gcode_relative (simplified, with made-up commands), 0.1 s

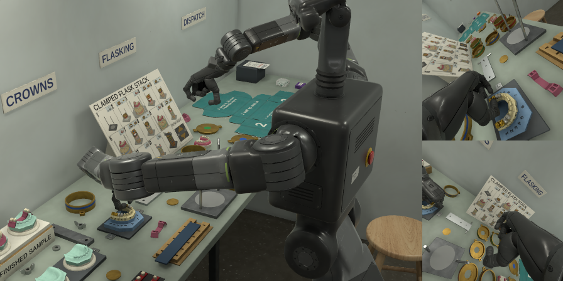R 454 -210 301, 0 0 -100, 100 0 0, 28, tips 16 17 107, 16 77 108, 6 43 74, -10 40 66, -21 39 60. L 561 51 42, 0 -2 -100, -6 100 -2, 5, tips 18 -32 106, 18 -62 108, 7 -43 73, -10 -41 65, -21 -39 59. Base. Camera -383 1159 944, 46 -78 -43, -86 -51 0

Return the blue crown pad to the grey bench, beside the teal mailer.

T2 G91 G1 X0.6 Y0.2 Z1.8 A0.0 B0.0 C0.0 S7.7
T2 M100 (thumb) 0.0 3.2 0.0
T2 M100 (index) 0.1 -3.1 -0.9
